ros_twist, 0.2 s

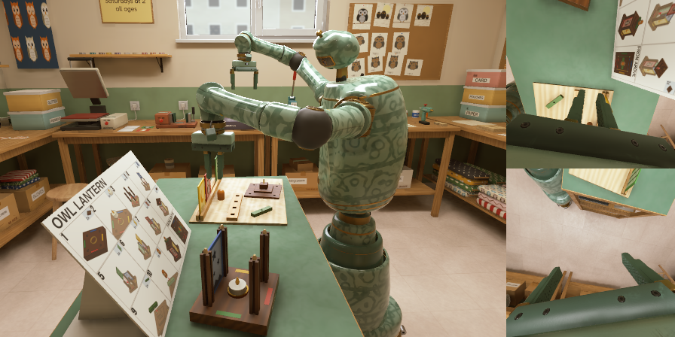R 504 -341 396, 1 2 -100, 82 57 2, 110. L 491 382 195, 1 1 -100, 100 -5 1, 22. Base. Camera 289 1186 481, 11 -94 -31, -99 -11 0

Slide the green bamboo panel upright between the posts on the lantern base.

right_twist: {linear: {x: 0.000, y: 0.000, z: 0.000}, angular: {x: 0.00, y: 0.00, z: 0.00}}
right_gripper: {position: 0.110}
left_twist: {linear: {x: 0.062, y: -0.271, z: -0.004}, angular: {x: 0.00, y: 0.00, z: 0.09}}
left_gripper: {position: 0.022}
cmd_vel: {linear: {x: 0.000, y: 0.000}, angular: {z: 0.00}}
